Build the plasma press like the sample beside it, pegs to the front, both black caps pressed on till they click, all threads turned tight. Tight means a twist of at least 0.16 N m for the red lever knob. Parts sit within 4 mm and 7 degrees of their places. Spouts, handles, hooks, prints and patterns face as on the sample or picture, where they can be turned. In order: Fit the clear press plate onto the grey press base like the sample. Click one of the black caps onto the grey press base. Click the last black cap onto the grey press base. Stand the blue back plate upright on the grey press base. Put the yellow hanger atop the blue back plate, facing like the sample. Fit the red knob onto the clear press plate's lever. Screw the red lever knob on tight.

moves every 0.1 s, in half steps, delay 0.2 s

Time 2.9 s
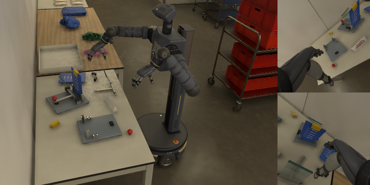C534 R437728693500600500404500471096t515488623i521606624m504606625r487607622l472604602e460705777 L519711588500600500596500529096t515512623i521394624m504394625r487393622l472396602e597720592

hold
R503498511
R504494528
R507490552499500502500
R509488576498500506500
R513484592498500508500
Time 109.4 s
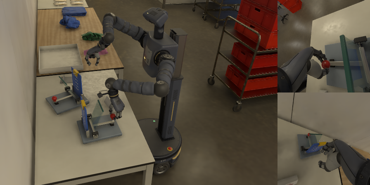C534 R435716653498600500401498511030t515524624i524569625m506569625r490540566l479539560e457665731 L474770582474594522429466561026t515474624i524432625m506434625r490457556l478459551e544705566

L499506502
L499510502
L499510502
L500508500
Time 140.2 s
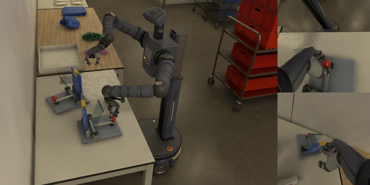C534 R434716653498600500401498511030t515524624i524569625m506569625r490540566l479539560e457665731 L473776584483594470456466417026t520475625i523432626m506436625r489457556l478458551e543707567

L509500499499530497500
L509500497499528497500
L509500499499518497500t491470489i498517495
hold
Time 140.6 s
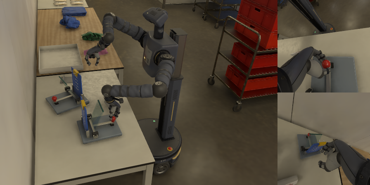C534 R434717653498600500401498511030t515524624i524569625m506569625r490540566l479539560e457665731 L473776584478594474441466427026t521475625i523432626m506436625r489457556l478458551e542707567

Lt489470489
hold
Lt496478494i500513497m500507497
Lt496492498i500504499m500502499
L507500498501502498500t500501500i500499500m500499500
Lt499502500i500498500m500498500
L504498499t500502500i500496500m500496500
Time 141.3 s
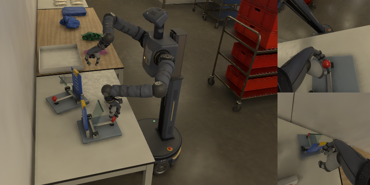C534 R434716653498600500401498511030t515524624i524569625m506569625r490540566l479539560e457665731 L474776584477594474439466428028t522477625i523432626m505436625r489457556l478458551e542707567

L504496499t500503500i500496500m500496500
L504494501498500499500t497510499i500490500m501487500r500500503l501502503
L504490501t495508499i501493499r500501504l500501503
L506482502t495504499r500502507l501502505
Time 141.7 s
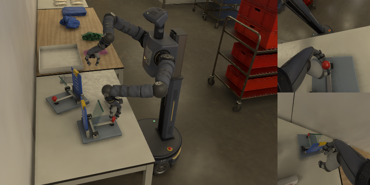C534 R435716653498600500401498511030t515524624i524569625m506569625r490540566l479539560e457665731 L475775583478594475439466429037t521480625i523427626m505431625r489457556l478458551e542707567

L513464506t497500500i501499500r500500504l500501503
L522446509r500500503l500500503
L536432513t499499500r500500502l501500502
L545428518r500500502l501500502
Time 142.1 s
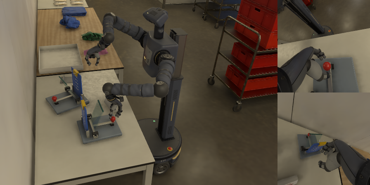C534 R435716653498600500401498511030t515524624i524569625m506569625r490540566l479539560e457665731 L477769584477594474439466429051t516487624i524421625m506420625r490459562l478461556e546705566

L546430519r500500502e539480497
L545438518l500500501e536480499
L535452515r500501501
L524468510
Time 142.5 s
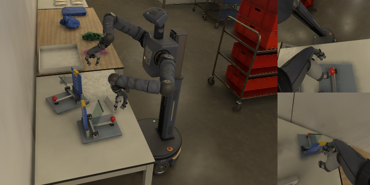C534 R435716653498600500401498511030t515524624i524569625m506569625r490540566l479539560e457665731 L486754588477594474439465429050t515486624i524421626m506420625r490459565l479460559e555701565

L511484504r500501501
hold
hold
hold
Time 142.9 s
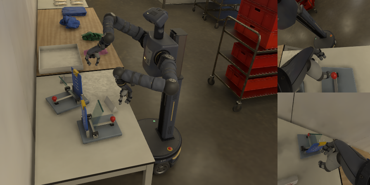C534 R435716653498600500401498511030t515524624i524569625m506569625r490540566l479539560e457665731 L491748590477594474439466429050t515486624i524421626m506420625r490460566l478461559e557701565

hold
hold
hold
hold
